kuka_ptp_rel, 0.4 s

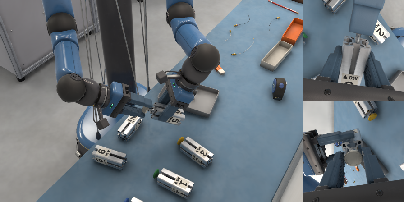R joints -6 30 70 59 -89 -167, 611 36 161, 1 87 -50, -2 -50 -87, 35. L joints -1 31 78 31 -106 101, 610 91 136, 0 -50 -87, -100 0 0, 40. Torso joints 708. Camera 1245 -43 870, -68 11 -73, 16 99 0

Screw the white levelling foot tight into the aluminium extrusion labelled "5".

R: PTP_REL {A1 -0.03, A2 -0.11, A3 0.25, A4 -0.21, A5 0.00, A6 3.48}
R: GRIP(27.2)
L: GRIP(0.3)
